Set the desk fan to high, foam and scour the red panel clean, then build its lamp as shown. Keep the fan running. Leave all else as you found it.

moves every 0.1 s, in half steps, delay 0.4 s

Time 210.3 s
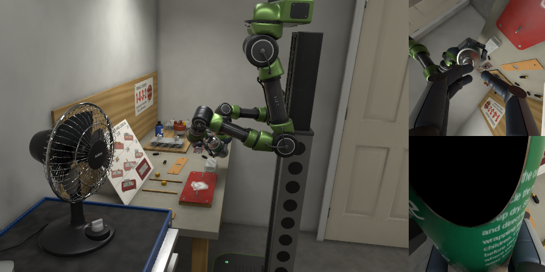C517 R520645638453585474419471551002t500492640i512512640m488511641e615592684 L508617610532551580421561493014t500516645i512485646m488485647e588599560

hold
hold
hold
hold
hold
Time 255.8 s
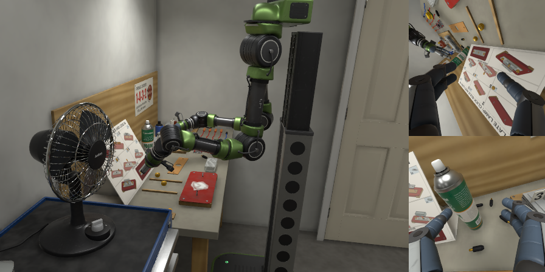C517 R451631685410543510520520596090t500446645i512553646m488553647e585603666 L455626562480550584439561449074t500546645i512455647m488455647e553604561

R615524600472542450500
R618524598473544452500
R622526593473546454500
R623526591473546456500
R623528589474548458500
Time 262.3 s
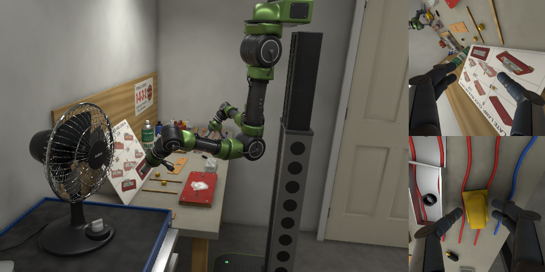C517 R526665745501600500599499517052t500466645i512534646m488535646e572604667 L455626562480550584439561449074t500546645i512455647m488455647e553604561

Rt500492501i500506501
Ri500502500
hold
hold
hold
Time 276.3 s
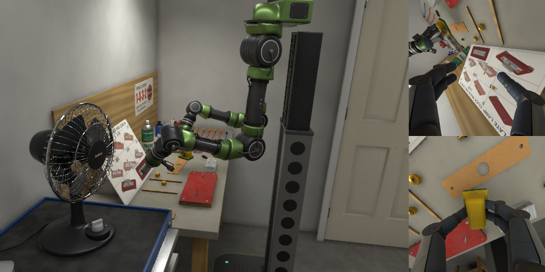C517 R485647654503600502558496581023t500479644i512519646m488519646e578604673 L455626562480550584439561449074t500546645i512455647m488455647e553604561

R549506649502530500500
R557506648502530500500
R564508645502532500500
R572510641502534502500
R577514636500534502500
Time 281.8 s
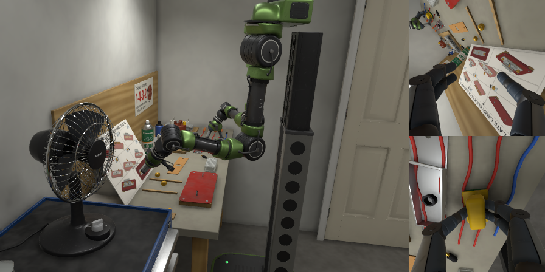C517 R526665746500600501598500518023t500479644i512519646m488519646e572604667 L455626562480550584439561449074t500546645i512455647m488455647e553604561

hold
hold
hold
hold
hold
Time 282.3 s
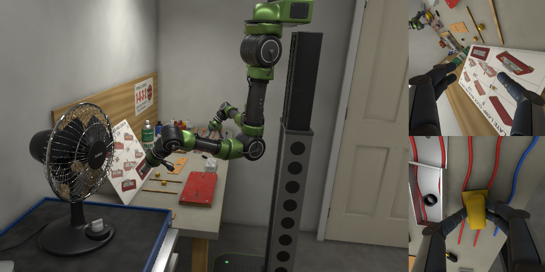C517 R526665746500600501598500518023t500479644i512519646m488519646e572604667 L455626562480550584439561449074t500546645i512455647m488455647e553604561

hold
hold
hold
hold
hold
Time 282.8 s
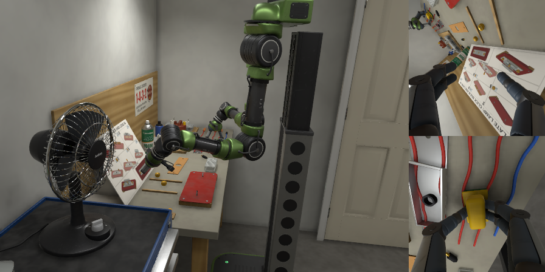C517 R526665746500600501598500518023t500479644i512519646m488519646e572604667 L455626562480550584439561449074t500546645i512455647m488455647e553604561

hold
hold
hold
hold
hold
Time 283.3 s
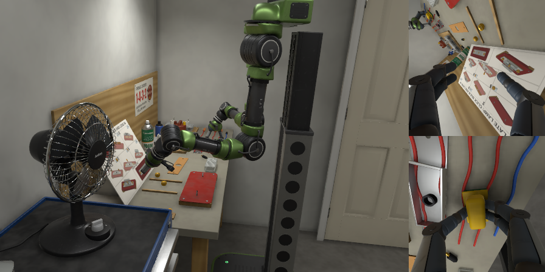C517 R526665746500600501598500518023t500479644i512519646m488519646e572604667 L455626562480550584439561449074t500546645i512455647m488455647e553604561

hold
hold
hold
hold
hold
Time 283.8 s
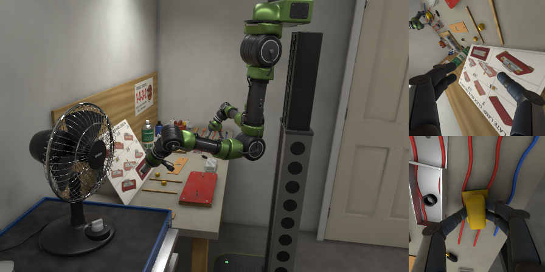C517 R526665746500600501598500518023t500479644i512519646m488519646e572604667 L455626562480550584439561449074t500546645i512455647m488455647e553604561

hold
hold
hold
hold
hold
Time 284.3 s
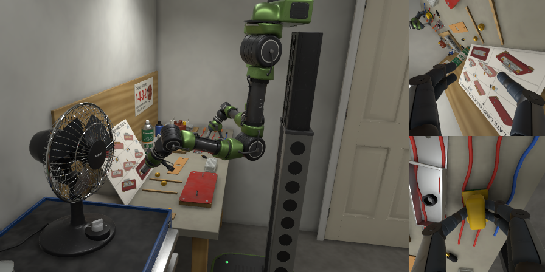C517 R526665746500600501598500518023t500479644i512519646m488519646e572604667 L455626562480550584439561449074t500546645i512455647m488455647e553604561

hold
hold
hold
hold
hold
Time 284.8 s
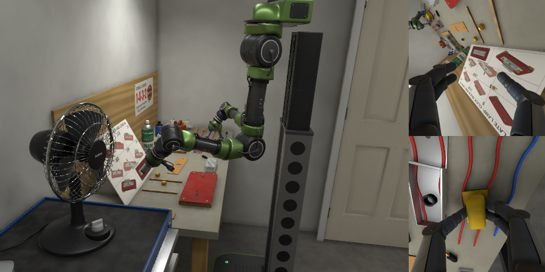C517 R526665746500600501598500518023t500479644i512519646m488519646e572604667 L455626562480550584439561449074t500546645i512455647m488455647e553604561

hold
hold
hold
hold
hold
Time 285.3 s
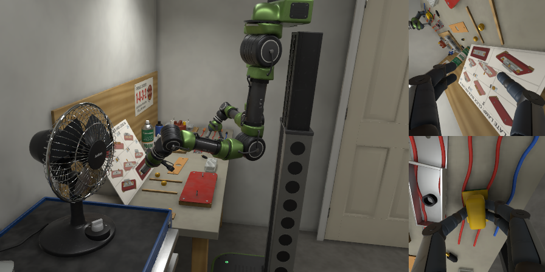C517 R526665746500600501598500518023t500479644i512519646m488519646e572604667 L455626562480550584439561449074t500546645i512455647m488455647e553604561

hold
hold
hold
hold
hold
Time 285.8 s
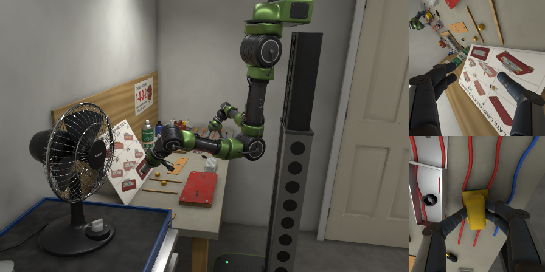C517 R526665746500600501598500518023t500479644i512519646m488519646e572604667 L455626562480550584439561449074t500546645i512455647m488455647e553604561

hold
hold
hold
hold
hold
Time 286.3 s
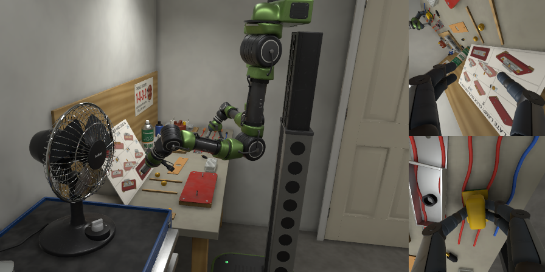C517 R526665746500600501598500518023t500479644i512519646m488519646e572604667 L455626562480550584439561449074t500546645i512455647m488455647e553604561

hold
hold
hold
hold
hold
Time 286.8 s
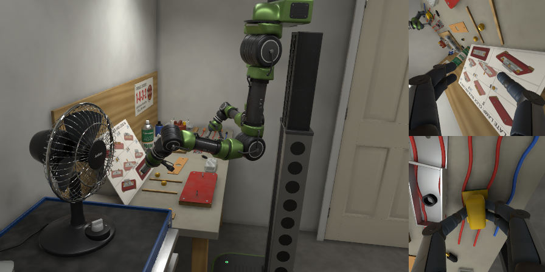C517 R526665746500600501598500518023t500479644i512519646m488519646e572604667 L455626562480550584439561449074t500546645i512455647m488455647e553604561

hold
hold
hold
hold
hold
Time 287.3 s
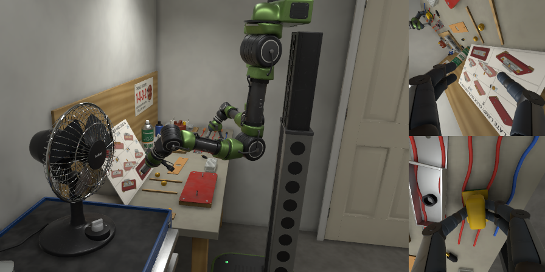C517 R526665746500600501598500518023t500479644i512519646m488519646e572604667 L455626562480550584439561449074t500546645i512455647m488455647e553604561

hold
hold
hold
hold
hold
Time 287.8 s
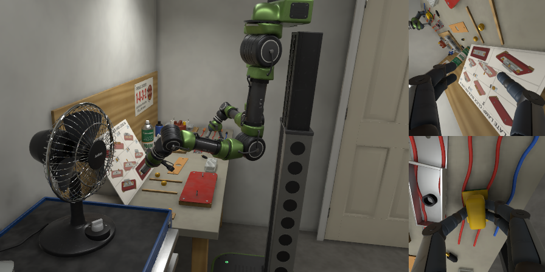C517 R526665746500600501598500518023t500479644i512519646m488519646e572604667 L455626562480550584439561449074t500546645i512455647m488455647e553604561

hold
hold
Rt500517494i500487496m500486495 L507508539489512496500
Rt500502500i500499500m500498500 L513516581478522494500
Rt500499500i500501500m500501500 L519524619468534494500
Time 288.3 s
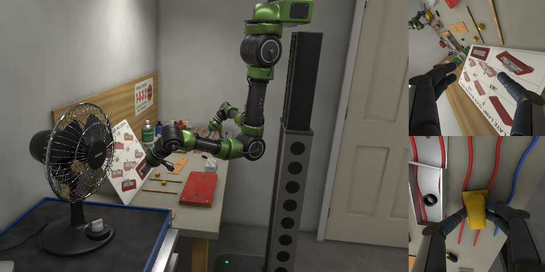C517 R526665746500600501598500518023t500479644i512519646m488519646e572604667 L455626562480550584439561449074t500546645i512455647m488455647e553604561

Rt500498500i500502500m500502500 L522528634462540495500
Rt500497499i500503499m500503499 L523530644461544497500
R502492500t500493500i500508500m500508500 L524530646460544502500
R501462504506492499500t500484500i500516500m500516500 L524530646460546506500
R500432512516482497500t500477501i500523501m500523501 L526530646461546507500
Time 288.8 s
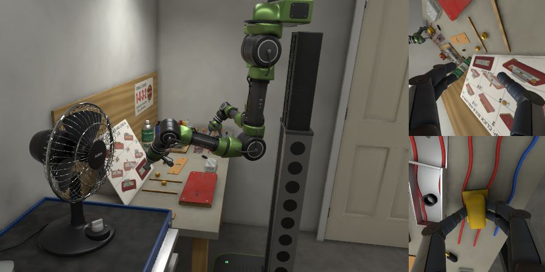C517 R526665745500600501598500518028t500477645i512521646m488521646e572604667 L458629576493561579434556450074t500546645i512455647m488455647e555604562

R497424525531464494500t500473500i500527500m500527500 L526530646461546511500
R494436534547446489500t500473500i500528500m500528500 L526530646462548513500
R491452538554432486500t500473500i500525500m500525500 L526532648463550517500
R491460536556426485500t500481500i500520500m500520500 L528532647465550521500
R490464534554426484500m500512499 L528532647466550523500
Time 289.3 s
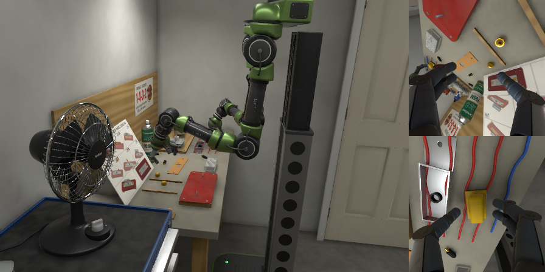C517 R526658747501600506597497524066t500457645i512540647m488540647e572604667 L464637608515583554417540461074t500546645i512455647m488455647e552604563

R491468528554424484500 L530532645468550524500
R491472526552424484500i500501500 L530532645469552528500
R490476522550422482500 L529534639473552530500
R489480518547422481500 L525542609480542524500
R490484514547420479500 L518550574487528517500
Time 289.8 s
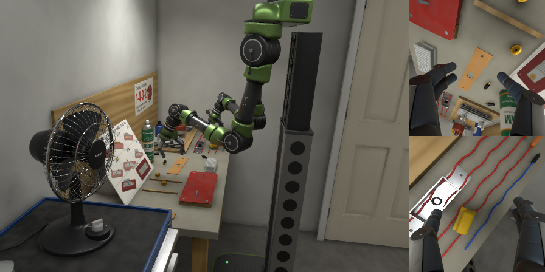C517 R524648756499591542575473560126t500426646i512573647m488573647e573604665 L469644637517596524404521484074t500546645i512455647m488455647e543603573

R490486510545420477500 L511540537496514509500
R489488508542418476500
R489490504540418474500 L502504500502502502500
R491494504538418474500
R491496504536418473500
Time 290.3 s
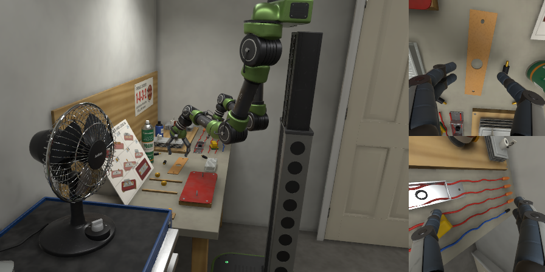C517 R521643762474569567521436574126t500425646i512574647m488574646e575603660 L474654665502600500401502517074t500546645i512455647m488455647e539599589

R489496504535418471500
R486496503532418467500
R488498500532418465500
R487498498530418464500
R487500494527418462500
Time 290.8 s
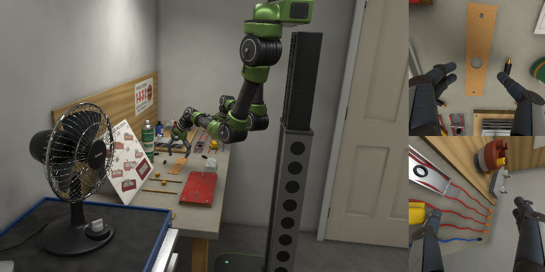C517 R517641763445558560465419547126t500425646i512574647m488574646e575603659 L474656666500600500402500519074t500546645i512455647m488455647e539598590

R484502493527418460500
R482504491525418461500
R481508487524420457500
R481508483522420455500
R480512479522422453500
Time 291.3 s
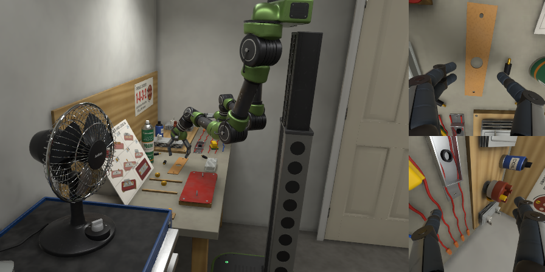C517 R514641763431563536432426500126t500425646i512574647m488574646e573604664 L474656666500600500402500519074t500546645i512455647m488455647e539598590

R479516475521422451500
R478520472521424449500
R478522468519424450500
R476526460519426448500
R476530458518428446500
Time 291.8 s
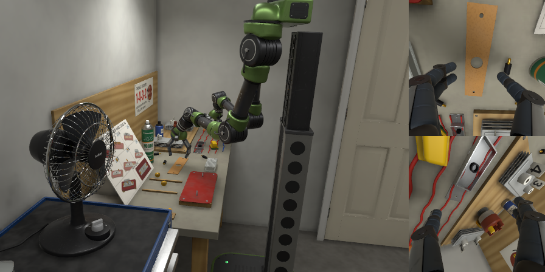C517 R509644760445583506432459439126t500425646i512574647m488574646e571604671 L474656666500600500402500518074t500546645i512455647m488455647e539598590

R477532455517434448500
R480530459514444455500
R488520470509464470500
L502498498
hold
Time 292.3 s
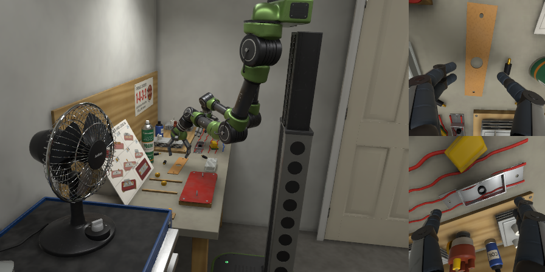C517 R504650752483598497469492405126t500425646i512574647m488574646e568604674 L474656666500600500402500518074t500546645i512455647m488455647e539598590

hold
hold
hold
R501498496
L501498496
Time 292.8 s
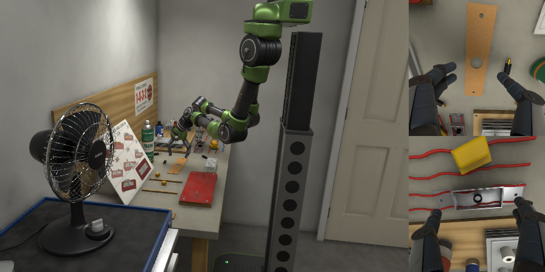C517 R503654748501600501488501401126t500425646i512574647m488574646e567604674 L474656666500600500402500519074t500546645i512455647m488455647e539598590

R501498496
hold
hold
hold
hold
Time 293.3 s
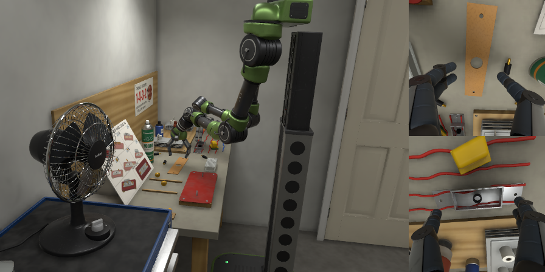C517 R503654747500600500488500401126t500425646i512574647m488574646e567604674 L474656666500600500402500519074t500546645i512455647m488455647e539598590

hold
hold
hold
hold
hold
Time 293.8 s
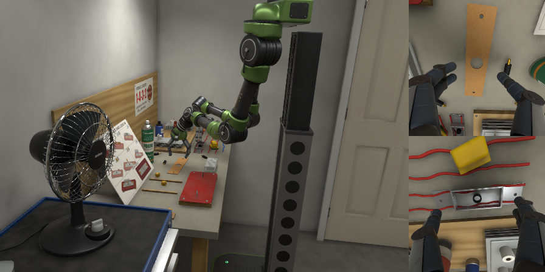C517 R503654747500600500488500401126t500425646i512574647m488574646e567604674 L474656665500600500402500518074t500546645i512455647m488455647e539598589

hold
hold
hold
hold
hold
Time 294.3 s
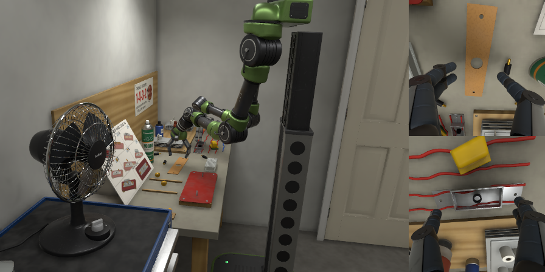C517 R503654747500600500488500401126t500425646i512574647m488574646e567604674 L474656665500600500402500518074t500546645i512455647m488455647e539598589

hold
hold
hold
hold
hold
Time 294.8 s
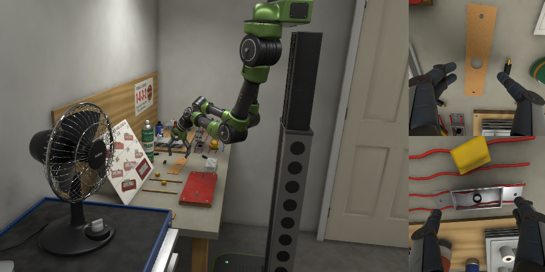C517 R503654747500600500488500401126t500425646i512574647m488574646e567604674 L474656665500600500402500518074t500546645i512455647m488455647e539598589

hold
hold
hold
hold
hold
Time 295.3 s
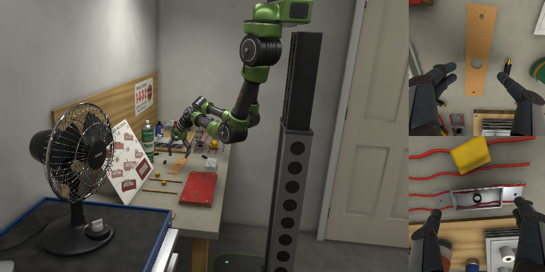C517 R503654747500600500488500401126t500425646i512574647m488574646e567604674 L474656665500600500402500518074t500546645i512455647m488455647e539598589

hold
L502530500
L502562502
L504578501498500500500
R502498498 L504566501
